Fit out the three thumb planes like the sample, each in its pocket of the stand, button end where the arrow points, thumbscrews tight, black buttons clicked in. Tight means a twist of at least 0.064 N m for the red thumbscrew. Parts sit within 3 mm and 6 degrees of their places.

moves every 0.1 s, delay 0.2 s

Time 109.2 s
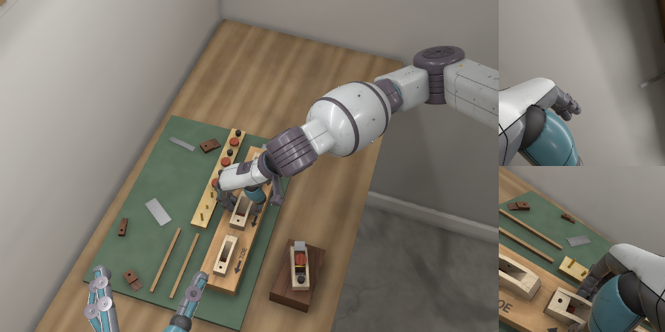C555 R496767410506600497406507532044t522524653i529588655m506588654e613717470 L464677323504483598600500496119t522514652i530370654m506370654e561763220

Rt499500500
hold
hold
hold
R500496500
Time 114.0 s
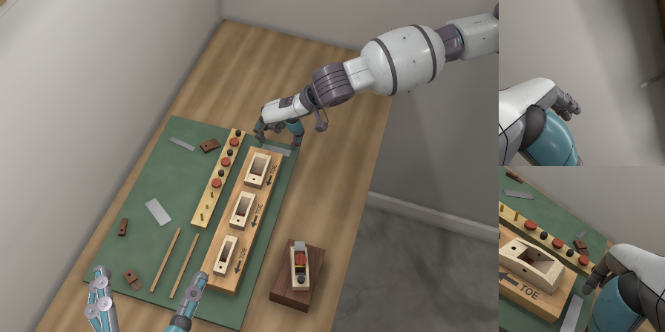C555 R519769462501600500404501529043t522515653i522601655m509554593e654691483 L464677323504483598600500496119t522514652i530370654m506370654e562762220

R500506500
R499506500
R499506500501500501500
R500506500
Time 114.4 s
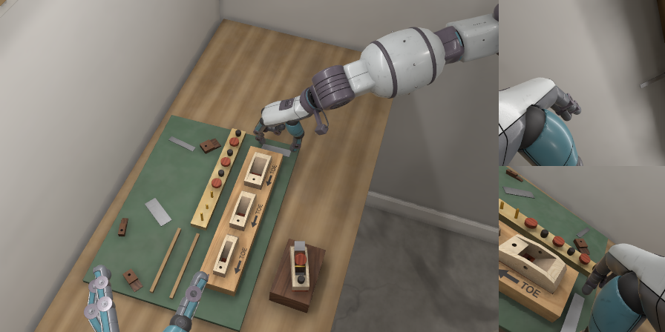C555 R519772462500600500404500529043t522515653i522601655m509554593e654693483 L464677323504483598600500496119t522514652i530370654m506370654e562762220

R500506500
R500506500
R500506500
R500506500
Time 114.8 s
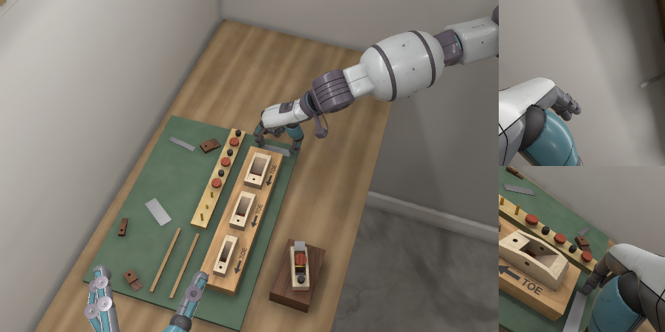C555 R519774462499600501404499529043t522515653i522601655m509554593e654694483 L464677323504483598600500496119t522514652i530370654m506370654e562762220

R500506500
hold
R500500500
Ri500499500
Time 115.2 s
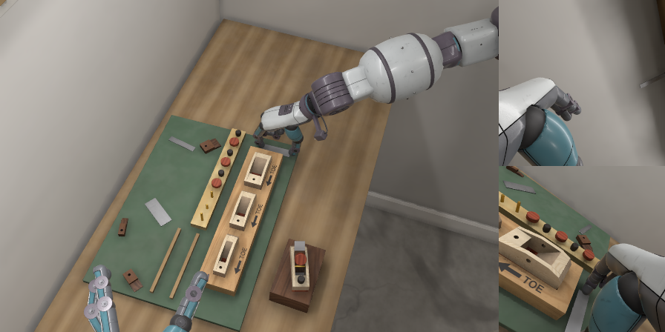C555 R519775462499600501404499529043t521515653i521601655m509554593e653694482 L464677323504483598600500496119t522514652i530370654m506370654e562762220

hold
hold
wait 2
R501501500499500500500t500503500i500497500
R502501500t500505500i500495500
